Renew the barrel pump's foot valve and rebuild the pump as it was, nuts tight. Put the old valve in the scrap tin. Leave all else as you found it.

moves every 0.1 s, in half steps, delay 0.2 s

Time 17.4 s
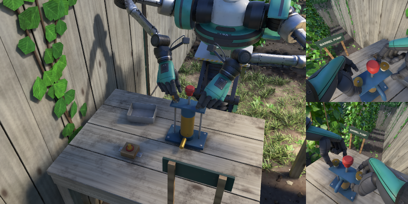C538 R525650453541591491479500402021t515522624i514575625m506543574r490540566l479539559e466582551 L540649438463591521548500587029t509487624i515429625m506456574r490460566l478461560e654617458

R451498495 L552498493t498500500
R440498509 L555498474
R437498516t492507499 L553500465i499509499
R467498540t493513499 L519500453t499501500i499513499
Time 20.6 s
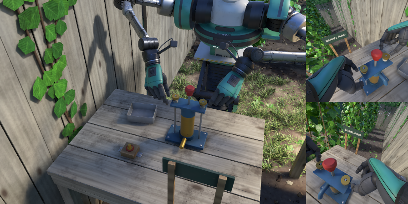C538 R512650447541591491479500402019t513524624i515572626m506543574r490540566l479539559e465584552 L553649440463591520548501588019t515478624i515430625m506456574r490460566l478461560e668616462

Li500499500
Rt500499500
hold
L499498502
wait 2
L500500500
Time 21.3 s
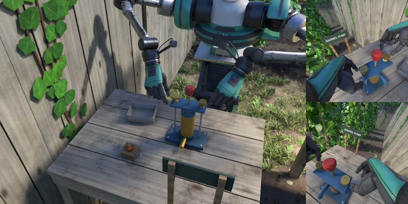C538 R511650447541591491479500402020t515522624i515572626m506543574r490540566l479539559e465584552 L553649440463591520548500588020t515478624i515429625m506456574r490460566l478461560e668616462

R505500508 L493500493
R511500524 L483500479
R524500525 L470500483
R538500508 L462500504
R535500497 L467500514
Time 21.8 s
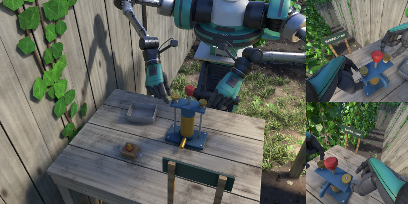C538 R513650449541591491479500402020t515522624i515572626m506543574r490540566l479539559e465584553 L552649438463591520548500588020t515478624i515429625m506456574r490460566l478461560e666616461

R519500496
R506500499
hold
Rt500504500i500493499 Lt500496500i500504500
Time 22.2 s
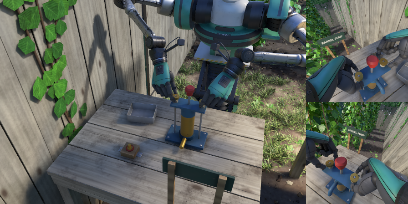C538 R519650450541591491479500402020t515522624i515572626m506543574r490540566l479539559e466582551 L545649439463591520548500588020t515478624i515429625m506456574r490460566l478461560e660617459

hold
Rt500504500i500494500 Lt500496500
Rt500504500i500496500 Lt500496500i500504500
Rt500502499i500497499 Lt500501500
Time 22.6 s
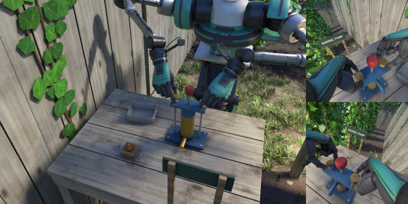C538 R519650450541591491479500402015t515525624i515566625m506543574r490540566l479539559e466582551 L545649439463591520548500588016t515475624i516432625m506456574r490460566l478461560e660617459

Rt501507499i501493498m500500498r500500498l500500498 Lt500499500i500501500
Rt501508498i501492497m500500497r500500497l501500497 Lt500495499i500504499m500500499r500500499l500500499
Rt501510498i501491498m500500497r500500497 Lt501490498i501507498m500500497r500500497l501500497
Rm500500497r500500497l501501497
